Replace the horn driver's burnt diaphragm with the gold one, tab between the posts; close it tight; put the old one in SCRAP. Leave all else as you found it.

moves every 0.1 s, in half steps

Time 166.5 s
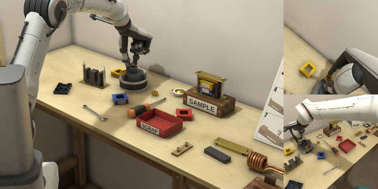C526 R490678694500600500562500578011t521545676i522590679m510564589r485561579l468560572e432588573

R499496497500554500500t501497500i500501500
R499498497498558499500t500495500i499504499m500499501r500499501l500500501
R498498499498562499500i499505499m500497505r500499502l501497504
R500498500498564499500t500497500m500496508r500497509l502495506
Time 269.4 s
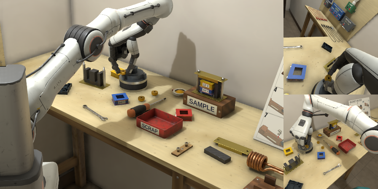C526 R482678675500600500403500523009t522545676i522587678m509564589r486561580l469560572e455618589

R501498498500534500500t500499500i500501500
R501496498502552501500t501498500i500501500
R501494496502564501500t501498500i499501500
R499494496503570499500t501498500i500502500
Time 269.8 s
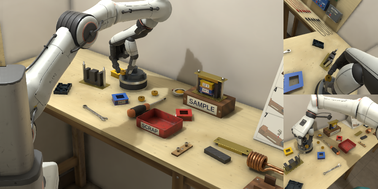C526 R482678675499600498416500554012t522543676i522589678m509564589r486561580l469560572e451603580

R499494497503576499500t500497500i499503500
R499494497504578499500i500503500
R499494497505578497500t500498500i500503500m500498504r500498503l501498503
R497494497503578497500i500502500m500499505r500498504l500498504
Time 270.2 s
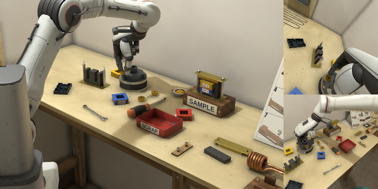C526 R483678675499600499459501591017t522540676i522593678m509564590r486561581l469559573e441588567

R497494497503574499500m500498511r500497509l501497508
R499496496503564497500t499499501m500500507r500499506l500499505
R497498497503556497500m500500504r500500505l500500504
R496498499503542497500m500500503r500500503l501500502
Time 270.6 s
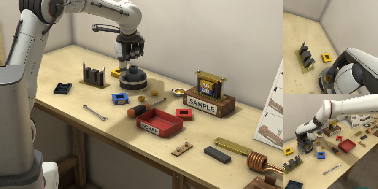C526 R482678675499600499508501600018t521539677i522595678m509562599r486559589l469557580e432580559

R498498499501526498500m500500503r500500503l501500502
R499498497501512498500m500500503r500500503l501500502
Rm500500503r500499502l500500502
R498498499m500500503r500499502
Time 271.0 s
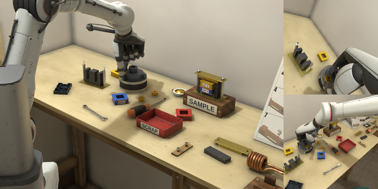C526 R482678675500600500520500598018t521539677i522594678m509562602r486558592l469557583e430579557

Rm500500503l500499501
Rt500506500i500495500l501499501
Rt500507500m500500502l501499501
Ri500494500
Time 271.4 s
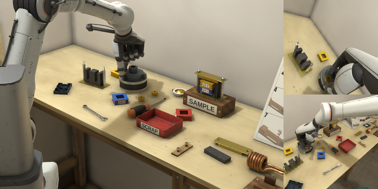C526 R482678675500600500520500598012t521543677i522591678m509562605r486557594l470556584e430579558

R501498498500498500500t500501500i500494500
Rt500501499i500494500
R501498498500498500500t500503499i500498499
R499500497500492500500t500509498i501495498m500500498r500500499l500500499
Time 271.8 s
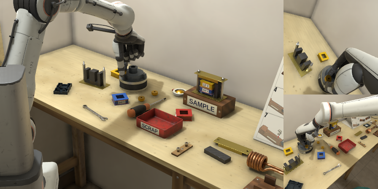C526 R482678675500600500519500598010t521544677i522587679m509562606r486557594l470555585e430579558

R499500497500480500500t501514497i502490497m500499495r500500496l501500496
R499498497500464500500t501515496i502487496
R501498498500450500500m500500495r500500496l501501496
R501498498500440500500m500500495r500500496l501501496
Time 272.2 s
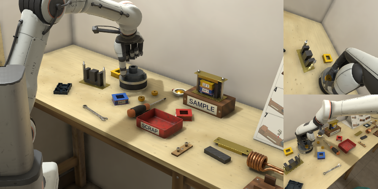C526 R482678675501600500493500600007t522546677i522587678m509561601r486557590l470556580e434581560

R500498500500434500500r500500496
R500498500499430502500t500513496m500500496r500501496l500501497
R501498498499428502500m500500496r499501496l500501497
R501498498497428501500
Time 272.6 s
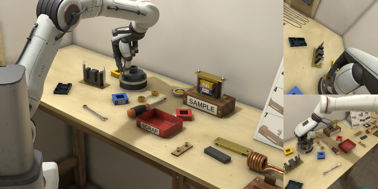C526 R482678675501600501444500583007t522546677i522587678m510562595r486558585l470557576e443590569

R499498497497428501500m500500496r499501496l500501497
R501500498497428501500
R501498498497434501500m500501497l500501498
R499500497497444501500m500502498r500502498l500501499
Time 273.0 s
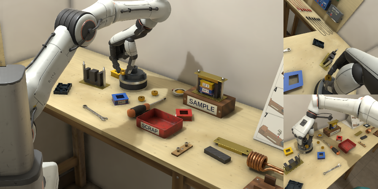C526 R482678675501600501410500543007t522546677i522587678m510562591r486558581l469558573e452606582

R499500497496458501500
R499500497496470501500
R499500497496484501500
hold
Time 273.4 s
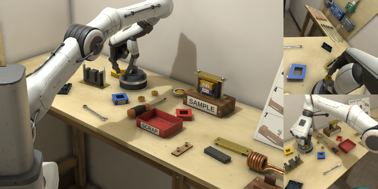C526 R482678675500600501402500521008t522546677i522587678m510564590r486560580l469559573e456619589

R499500497498500499500
hold
R499498497
Rt499509497i502490497m500500499r500501499
R499498497500506500500t500503499i501497499
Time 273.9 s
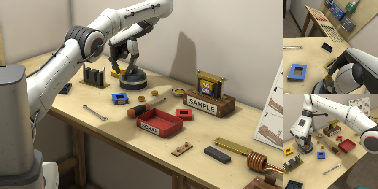C526 R482678675500600500402500521008t522546676i522587678m510564590r486560580l469559573e456620589

R499498497500516500500t500499500i500501500m500500501r500499500
R499496497500536500500i499501500m500500501r500499500
R499496497501552498500t500498500i499502500
R499494497503562499500t501498500i500502500
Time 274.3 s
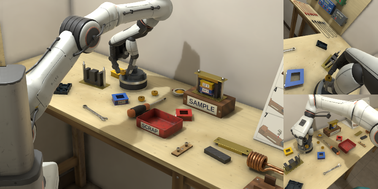C526 R482678675500600499410501544011t521544677i522590678m510564590r486560580l469559572e453608583

R499492497504570499500t501495500i500505500m500499502r500500502l500499502
R499492497504576499500t500495500m500497505r500499502l500500504
R499494497503578499500m500496507r500498508l500499505
R499496497503576499500t499499500m499500510r500499506l501497508
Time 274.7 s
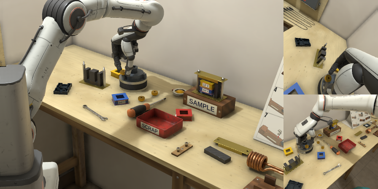C526 R482678675499600498447501585017t522539677i522595678m510560595r486558583l468559576e444591570

R499496497504576499500i500499500m499501507r500499504
R497496495505574497500i500499500m499502505r500500503l501499503
R497494495503566497500m500500503r500500503l501500503
R496496499503554497500m500500503r500500503
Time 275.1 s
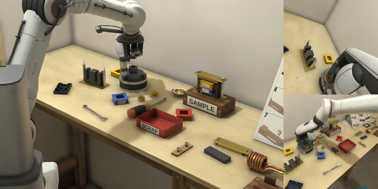C526 R482678675499600499498501600018t521539677i522595678m509561603r486558589l469556582e434581560

R498498499501542496500m500501503r500500503
R498500499501528498500r500500503
hold
Rr500499502
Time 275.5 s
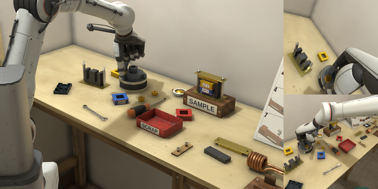C526 R482678675499600500520500598018t521539677i522594678m509562605r486558593l470556584e430579558

R498496499501500498500
hold
R499498497
Rt500505500i500495500
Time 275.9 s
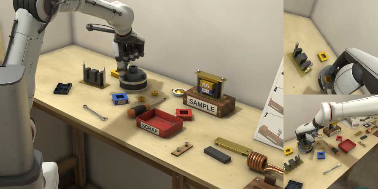C526 R482678675500600500520500598018t521539677i522594678m509562605r486557594l470556584e430579558

Ri500494500
R499498497500498500500t500505500i500494500
Rt500504500i500494500
Rt500504500i500494500
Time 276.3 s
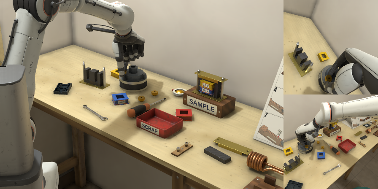C526 R482678675500600500519500598010t521544677i522588679m509562605r486557594l470556584e430579558

R501498498500498500500t500501499i500496499
R499498497500492500500t500506498i501493497m500500498r500501498l500500499
R499500497500480500500t501511497i502488496m500499495r500500496l501500496
R501498498500464500500t501512497i502487496r500500496
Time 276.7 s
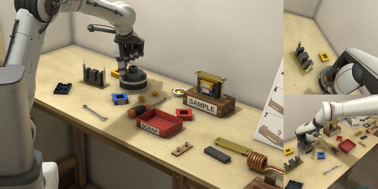C526 R482678675500600500512500599008t522545676i522587678m509562604r486557592l470556583e431580558

R501498498500448500500t501512497m500500495r500500496l501501496
R501498498500440500500i502487496m500500495r500500496l501501496
R501498498499434502500t500512497r499500496
R501498498499430502500m500500496r499501496l500501497
